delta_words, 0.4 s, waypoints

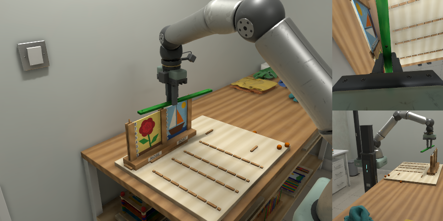R 15 359 902, 1 100 0, 62 0 -79, 19. Base. Camera 593, -1 40 92, 100 2 0

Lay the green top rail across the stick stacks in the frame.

R left 40 down 2 near 9 ccw 9 close 19 B500500500
